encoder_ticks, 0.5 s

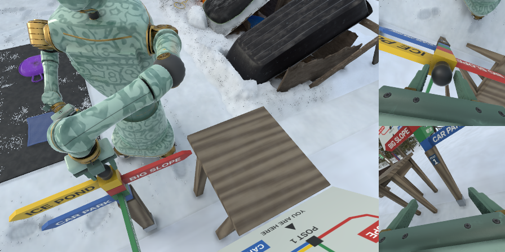R joints -38 32 4 122 -73 35 -95, 310 -215 695, 66 68 -31, 62 -73 -28, 110. L joints 125 15 -107 64 -101 107 -134, 626 109 973, 0 0 -100, -57 82 0, 54. Torso joints 201. Base. Camera 849 369 1565, -56 -2 -83, -5 100 1
1621,2414,2095,3435,1220,2443,972,110,3474,2219,825,2774,897,3268,527,54,201,0,0,2048

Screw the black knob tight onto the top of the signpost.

1622,2413,2094,3433,1220,2444,971,110,3442,2224,883,2769,826,3312,1239,53,202,0,0,2048
